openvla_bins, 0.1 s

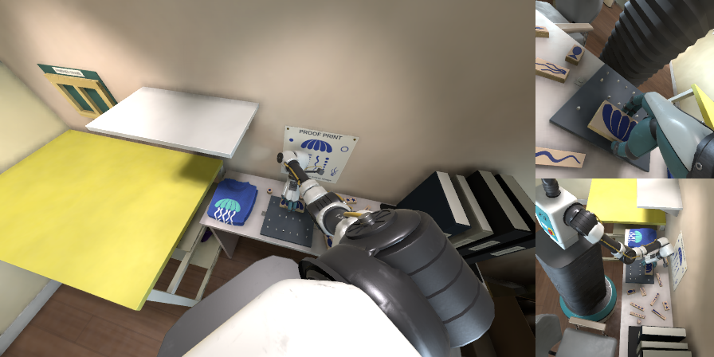R 119 120 863, -1 61 79, -27 76 -59, 51, tips 15 13 124, 24 79 125, 7 79 125, -10 43 56, -22 41 51. Base. Head -34 52. Camera 806, 0 -61 -79

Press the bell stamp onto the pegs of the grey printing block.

128 129 129 128 128 128 98 128 128 128 128 128 128 128 128 128 128 128 128 128 128 128 128 128 128 128 128
